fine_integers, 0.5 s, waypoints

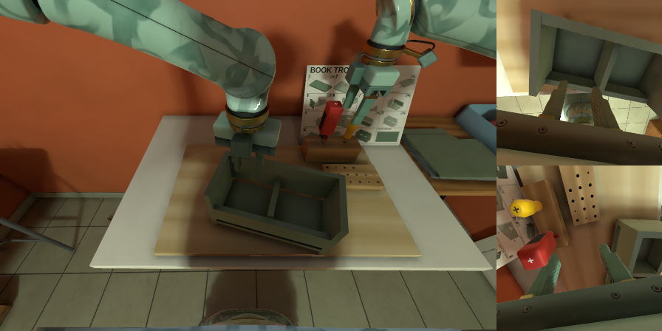R 559 -262 281, 1 -1 -100, -100 1 -1, 60. L 410 1 240, -1 -1 -100, -27 -96 1, 36. Base. Head 0 50. Camera 148 0 558, 64 0 -77, 0 -100 0
55918,-26250,28147,22048,-22366,162,5981,40952,112,24026,31022,-4290,-58,3555,0,0,0,26,8722

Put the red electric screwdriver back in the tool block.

done
